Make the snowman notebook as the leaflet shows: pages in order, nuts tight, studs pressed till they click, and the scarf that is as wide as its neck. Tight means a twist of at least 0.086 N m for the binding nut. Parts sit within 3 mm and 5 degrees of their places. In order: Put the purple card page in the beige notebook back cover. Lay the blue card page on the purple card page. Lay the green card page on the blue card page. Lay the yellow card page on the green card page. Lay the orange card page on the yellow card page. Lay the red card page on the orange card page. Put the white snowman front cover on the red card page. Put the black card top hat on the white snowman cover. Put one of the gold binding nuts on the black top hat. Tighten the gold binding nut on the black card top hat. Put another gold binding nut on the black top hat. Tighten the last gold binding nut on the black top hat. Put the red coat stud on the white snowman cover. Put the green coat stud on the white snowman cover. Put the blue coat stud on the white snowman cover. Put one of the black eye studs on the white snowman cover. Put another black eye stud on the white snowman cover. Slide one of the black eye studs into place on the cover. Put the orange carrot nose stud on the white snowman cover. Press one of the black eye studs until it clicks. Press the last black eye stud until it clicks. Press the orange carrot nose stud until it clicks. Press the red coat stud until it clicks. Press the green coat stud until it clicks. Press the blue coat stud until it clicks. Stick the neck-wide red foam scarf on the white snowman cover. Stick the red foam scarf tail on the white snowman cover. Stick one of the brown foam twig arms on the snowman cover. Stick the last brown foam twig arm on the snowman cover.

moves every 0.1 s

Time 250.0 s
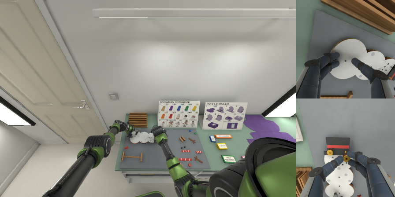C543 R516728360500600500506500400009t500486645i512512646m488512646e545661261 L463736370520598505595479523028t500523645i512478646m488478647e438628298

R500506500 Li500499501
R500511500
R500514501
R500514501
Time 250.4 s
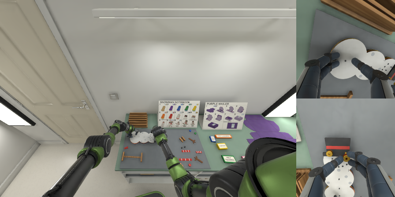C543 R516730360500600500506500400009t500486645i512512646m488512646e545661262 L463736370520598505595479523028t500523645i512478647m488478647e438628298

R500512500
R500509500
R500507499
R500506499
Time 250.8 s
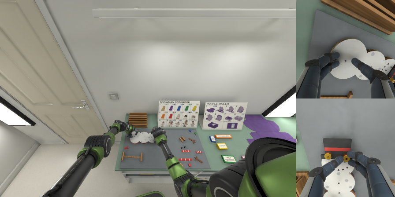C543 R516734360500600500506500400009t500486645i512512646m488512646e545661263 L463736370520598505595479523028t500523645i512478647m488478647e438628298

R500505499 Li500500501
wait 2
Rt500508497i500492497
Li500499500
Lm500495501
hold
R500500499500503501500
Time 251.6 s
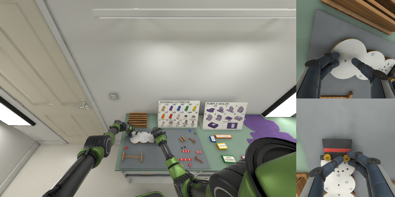C543 R516735361500600500506500400008t500486645i512512646m488512646e545661263 L463736370520598505595479523028t500523645i512478647m488478647e438628298

R500500499500518501500
R500500499500536500500 Li500501500
R500499499500553500500 Li500501500m500496501
R501499499500567499500
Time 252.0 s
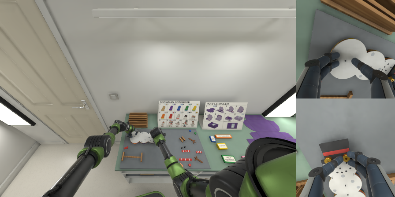C543 R516735360499600499478499403008t500486645i512511646m488511646e543661265 L463736370520598505595479523028t500523645i512478647m488478647e438628298

R501499500501576499500
R501499500501581499500
R501499501501583498500
R500499500500584498500
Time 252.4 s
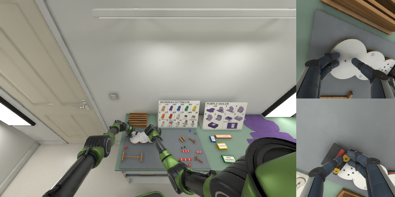C543 R516735360498600500413498450008t500486645i512511646m488511646e537658275 L463736370520598505595479523028t500523645i512478647m488478646e438628298

R500499500500584498500
R500499500499584498500 Li500499500
R500499500499584499500
R500499499499584499500
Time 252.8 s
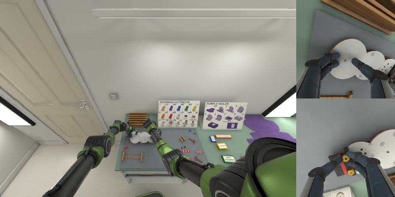C543 R516735360499600502407498536008t500485645i512511646m488510646e532651290 L463736370520598505595479523028t500523645i512478647m488477646e438628298

R501499499498584500500i500494498m500496499
R500499498498583500500
R500499498498583500500 Lm500497501
R500499498498583501500
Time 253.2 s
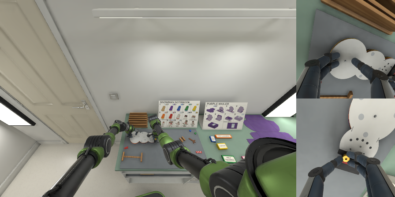C543 R516735360500600502469498595008t500485645i512511646m488511646e534647299 L463736370520598505595479523028t500523645i512478646m488478646e438628298

R500499498499584501500
R500499498499584501500 Lm500497502
R499499498499584501500
R499499499499584502500
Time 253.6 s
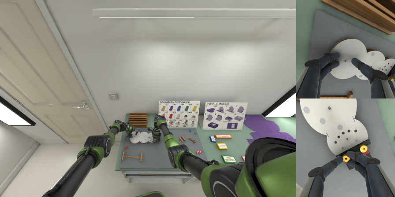C543 R516735360502600501554498584008t500486645i512511646m488511646e541651293 L463736370520598505595479523028t500523645i512478646m488478646e438628298

R499499499500584502500
R500499499500585502500
R500499499500585502500
R500499499501585502500
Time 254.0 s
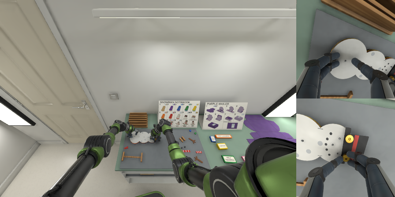C543 R516735360502600500599498510008t500486645i512511646m488511646e545657279 L463736370520598505595479523028t500523645i512478646m488478647e438628298

R500499499501582502500
R500499499502576501500
R500499499502570501500i500495498
R499499500503553501500t500504499i500498499m500498499
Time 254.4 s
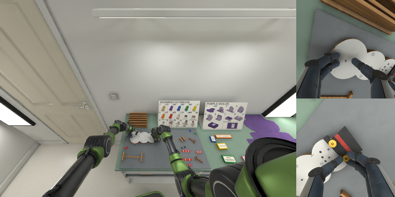C543 R516735360501600498574498433008t500486645i512511646m488511646e546661266 L463736370520598505595479523027t500523645i512478646m488479647e438628298

R499499501503533501500t500499500i500501500m500501500 Li500500501
R499499501t500498500i500502500m500502500
Rt500497500i500502500m500502500
Rt500496500i500503500m500503500 Lm500495501
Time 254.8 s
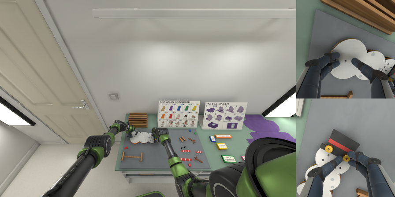C543 R516735360500600500552500415013t500484646i512514646m488514647e546661263 L463736370520598505595479523028t500523645i512478647m488479647e438628298

Rt500498500
Ri500502500
hold
R500499499500487500500
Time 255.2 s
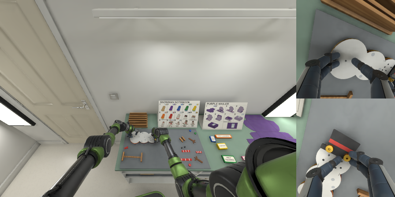C543 R515735360500600501552501415017t500482646i512516647m488516647e546661263 L463736370520598505595479523027t500523645i512478647m488478647e438628298

R500498499499468500500
R500498499499450500500
R499498500500435500500i500501500m500502500 Li500499500
R499498500500426501500
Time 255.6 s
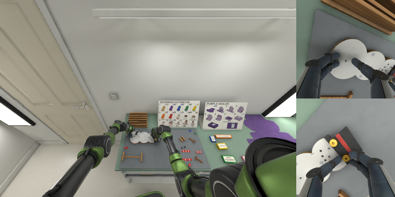C543 R516735360502600499587498451018t500482646i512517647m488516647e546660267 L463736370520598505595479523028t500523645i512478647m488478647e438628298

R498498500501420502500 Lm500495501
R498498499500417502500
R499498499499416502500
R499498498499416501500
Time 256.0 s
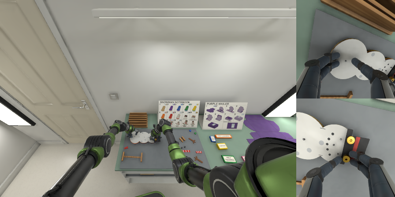C543 R516735360501600502593498536019t500482646i512517647m488518647e545657281 L463736370520598505595479523028t500523645i512478646m488478646e438628298

R500498498498417501500 Lm500495502
R500498497498417500500
R501498497498417500500
R501498497498417499500
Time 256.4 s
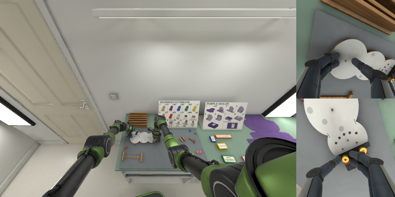C543 R516735360499600502531498595019t500482646i512517647m488518647e540650295 L463736370520598505595479523028t500523645i512478646m488478646e438628298

R502498498499417499500
R502498498499416498500
R502498499499416498500 Lm500494502
R501498499499416498500 Li500499501
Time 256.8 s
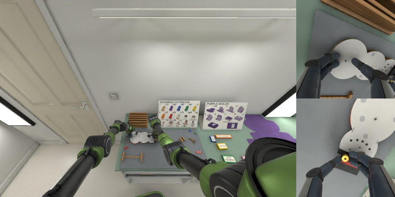C543 R516735360498600501445498584019t500481646i512517647m488518647e534647298 L463736370520598505595479523028t500523645i512478646m488478646e438628298

R501498500500417498500
R501499500500417498500
R502499500501416498500
R502499500501416498500
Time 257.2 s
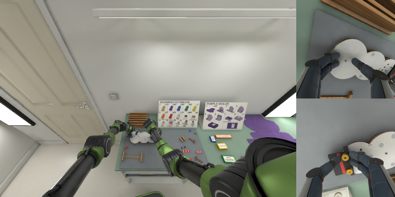C543 R516735360498600500401498510019t500481646i512517647m488518647e533652288 L463736370520598505595479523028t500523645i512478647m488478647e438628298

R501499500501416499500
R501499500501416499500
R500499500502416499500
R500499500502418500500
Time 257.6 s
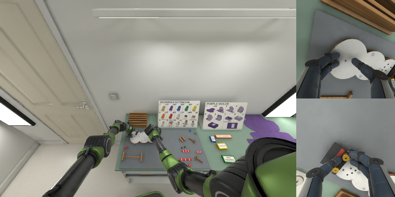C543 R516735360499600498430498429019t500481646i512517647m488518647e538658273 L463736370520598505595479523028t500523645i512478647m488478647e438628298

R499499501503423500500
R499500501503428501500
R499500502503443501500
R500500502503464501500
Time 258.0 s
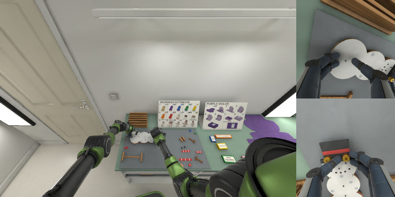C543 R516735360500600498496498400019t500481646i512517647m488518647e544661264 L463736370520598505595479523028t500523645i512478647m488478647e438628298

R500499502503482501500
hold
hold
hold
